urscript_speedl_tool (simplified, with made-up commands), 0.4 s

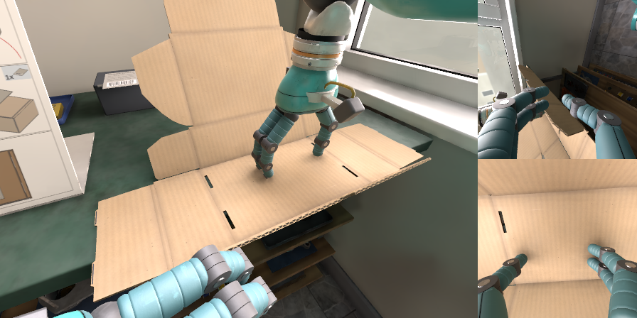R 91 215 282, -2 100 1, -90 -1 -43, 93, tips 0 -56 145, 12 54 147, -12 55 147. L -6 184 56, 65 54 54, -49 84 -24, 19, tips 0 16 143, 12 -20 146, -12 -21 145. Base. Head -27 38. Camera 1033, 0 61 79, 100 0 0

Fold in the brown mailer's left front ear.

right: speedl(in_tool([0.000, 0.000, 0.000, 0.00, 0.00, 0.00]), a=5)
right: rq_move(72)
right: set_thumb([0.000, 0.003, 0.001])
right: set_index([0.000, 0.000, 0.000])
right: set_middle([0.000, 0.000, 0.000])
left: speedl(in_tool([0.002, 0.060, -0.013, -0.40, 0.07, 0.09]), a=5)
left: rq_move(202)
left: set_thumb([0.000, 0.013, 0.004])
left: set_index([0.000, -0.005, 0.003])
left: set_middle([0.000, -0.003, 0.004])
set_base([0.000, 0.000, 0.000])
set_head([0.00, 0.00])
